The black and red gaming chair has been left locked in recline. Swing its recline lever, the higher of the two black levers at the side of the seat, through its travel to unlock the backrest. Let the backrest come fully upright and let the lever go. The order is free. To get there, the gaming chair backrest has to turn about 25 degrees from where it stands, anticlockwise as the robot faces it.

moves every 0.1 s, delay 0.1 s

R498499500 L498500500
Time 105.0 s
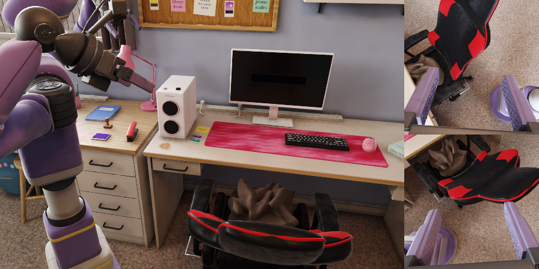C529 R470550385562562548568489427068e407563346 L444544487559561447425518437068e387560531

L500503502499498500500
L502508504497495501500
L505514507495493503500
L507519509493490504500
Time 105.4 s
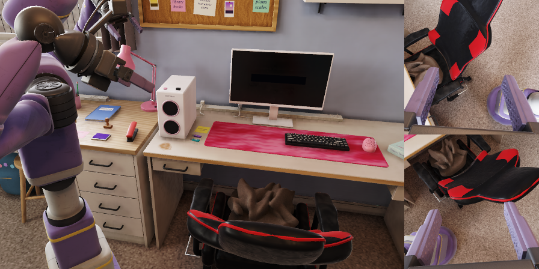C529 R470550385562562548568489427068e407562346 L446548489561560448429514431068e386562531

L509523511492487504500
L510526513491486504500
L510528513490486505500
L510529513490485505500
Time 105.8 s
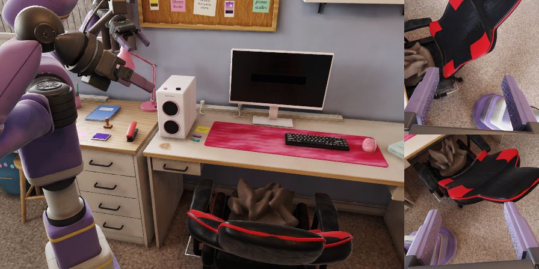C529 R470550385562562548568489428068e407562346 L450558493567557453442501419068e382567533

L509529513491485505500
L509528512491485505500
L509529512491485505500
L508529513491485505500
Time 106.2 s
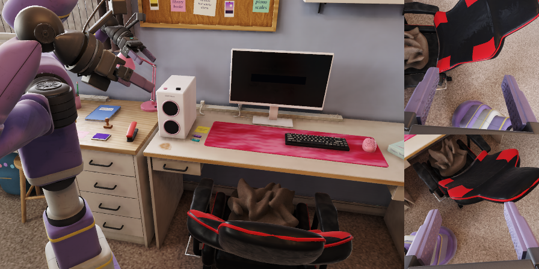C529 R470550385562562548568489428068e407562346 L455571499572557460463484409068e377574533

L508529513490485505500
L508529512490485505500
L507530512491485505500
L506530512491485505500
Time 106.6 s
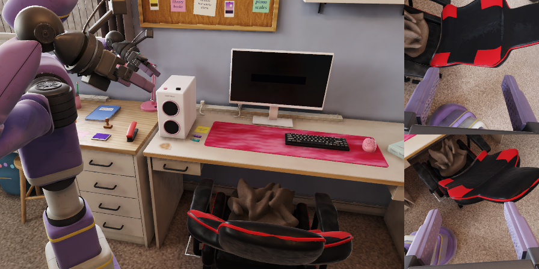C529 R470550385562562548568489427068e407562346 L460586505576557470489465407068e374580532

L506530512491485505500
L505530512491485505500
L505530512490485505500
L504531512490485505500
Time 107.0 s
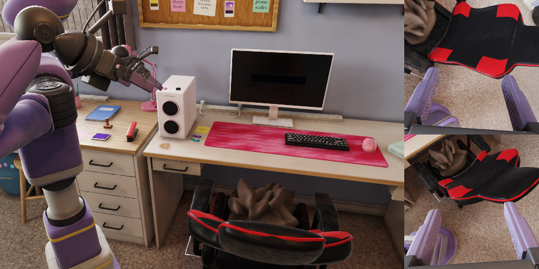C529 R470550385562562548568489427068e407562346 L463599510578559478510453412068e373584532

L504531512491485505500
L503531511491485505500
L502531511491485506500
L502531511491485505500
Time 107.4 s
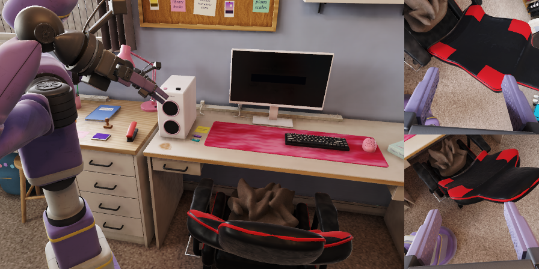C529 R470550385562562548568489427068e407562346 L465613515577563486534443425068e374590530

L501532511490485505500
L501532510490485505500e505510495
L500531510491485505500
L499531510491485505500
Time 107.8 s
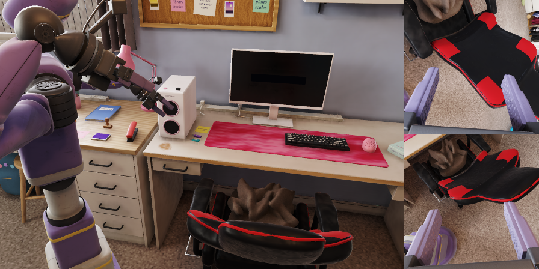C529 R470550385562562548568489427068e407562346 L467628520574567494553436445068e375595527

L498532510491485505500
L498532510491485505500
L497530508491486505500
L497526507492488505500
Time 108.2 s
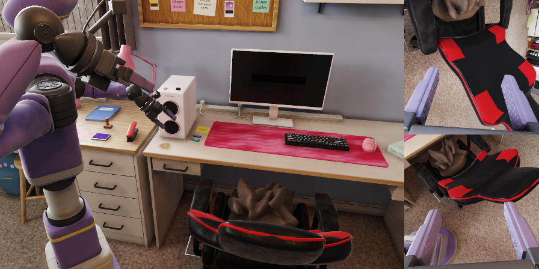C529 R470550385562562548568489427068e407562346 L467642524569572500569434469068e378601524

L497520506494491503500
L497514504496493502500
L497508502498496502500
hold
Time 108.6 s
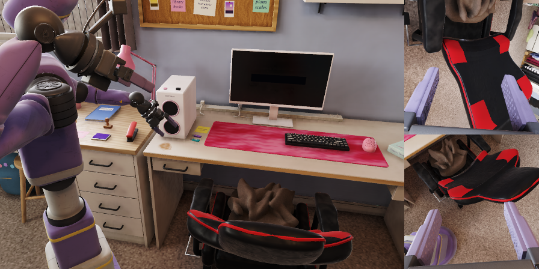C529 R470550385562562548568489427068e407562346 L466651526565576502575436484068e380605521

L498500500500499500500
hold
hold
hold
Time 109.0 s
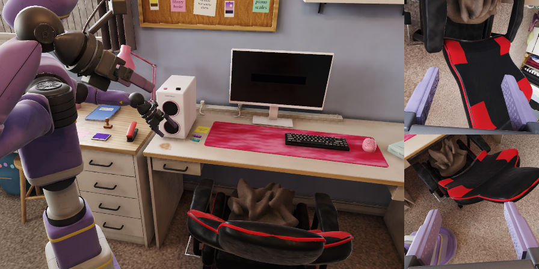C529 R470550385562562548568489427068e407562346 L466651526565576503575436485068e380605521

hold
hold
L498499501
hold
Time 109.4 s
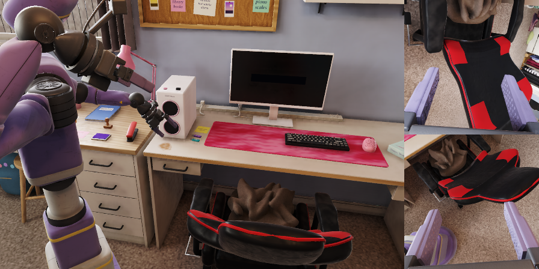C529 R470550385562562548568489427068e407562346 L466651526565576503575436485068e380605521

L498499500
hold
hold
hold
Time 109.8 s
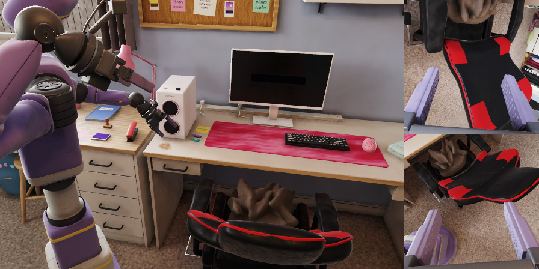C529 R470550385562562548568489427068e407562346 L466651527565576503575436485068e380605521

R498502501 L499501500
R498505501e500505500 L499505500e501507499
R499508500e501509501 L498509500e500513498
R499512500e501512501 L498512500e500517498
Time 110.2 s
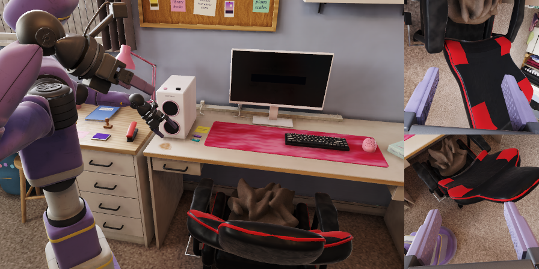C529 R470552385562562548568489427068e407564346 L466653527565576503575436485068e380606521

R498515500e501515501 L499515500e501520498
R498519500e500519501 L499519500e501523498
R498522500e500521501 L499521500e501524498
R498524500e499523501 L499524500e501525497
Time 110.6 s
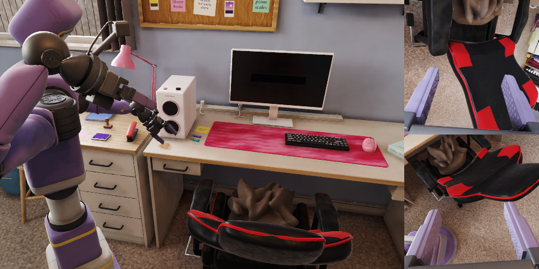C529 R470562385562562548568489427068e407573347 L466662527565576503575436485068e379618519

R498524500e499523501 L499524500e501525497
R498521501e501520501 L498521500e501523498
R498518501e502518501 L498519500e501521499
R498517500e502517501 L499517500e501520500
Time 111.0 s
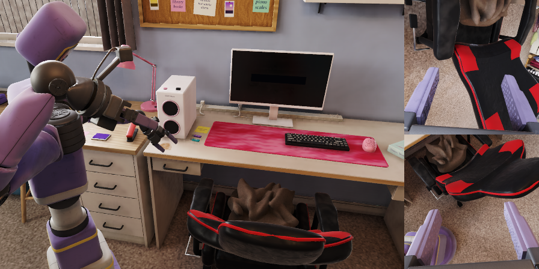C529 R470571385562562548568489427068e406581347 L465671527565576503575436485068e379626519

R499518500e501518501 L499518500e501521500
R499519500e501519501 L499520500e501522499
R498518500e501519501 L499519500e501522499
R498519500e501519501 L498519500e501522500
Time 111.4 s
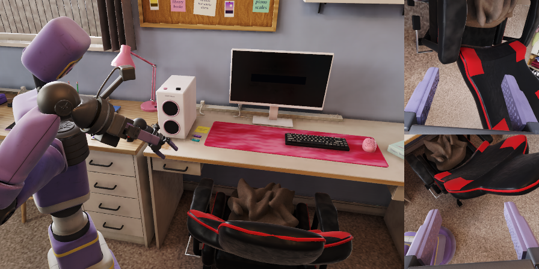C529 R470579385562562548568489427068e406590347 L466680527565576503575436485068e379635518

R498519500e501519501 L498519500e501522500
R498518501e502519501 L499518500e501521500
R499518501e502518501 L499518500e501521500
R499520500e501519501 L499520500e501522499
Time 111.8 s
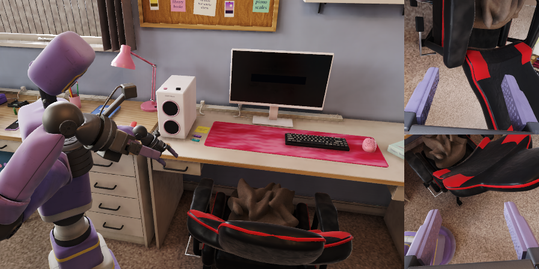C529 R470588386562562548568489427068e406599348 L465689527565576503575436485068e379645518

R499520500e501520501 L499520500e502522499
R498519500e502519501 L499519500e501521500
R498518500e502518502 L499518500e501521501
R498518500e502518502 L498518500e501522501
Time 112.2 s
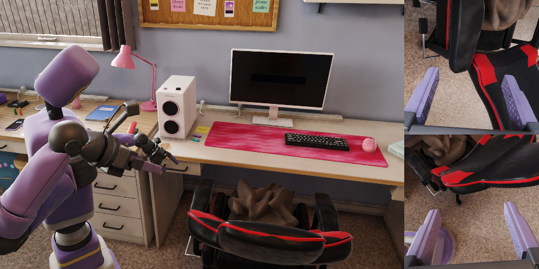C529 R470597386562562548568489427068e406608349 L466698526565576503575436485068e379655518

R498520500e502520502 L498520500e501522500
R499519500e502519502 L499520500e502522500
R499519500e502519502 L499519500e502523500
R498520501e502520502 L499520500e501523500
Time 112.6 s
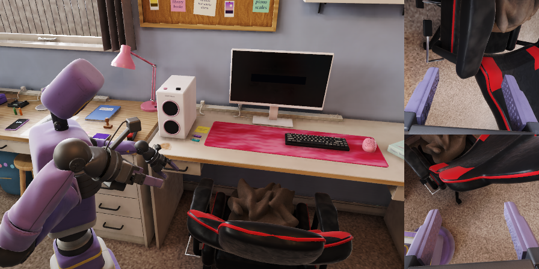C529 R470607385562562548568489427068e406620350 L465708527565576503575436485068e379667518

R498521500e502521502 L499520500e502523499
R499518500e502519502 L499518500499500500500e502522500
R499519500e502519502 L499520500e501522500
R498520500e502520502 L499519500e501522500
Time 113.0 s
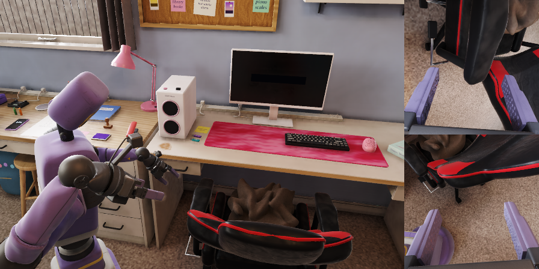C529 R470615386562562548568489428068e407627351 L465716526565576502576436485068e379675518

R498518500e502519502 L499518500e501522500
R498518500e503519502 L499518500e501522500
R499520500e502520502 L499519500e501523499
R499520500e502520502 L499520500e501523499
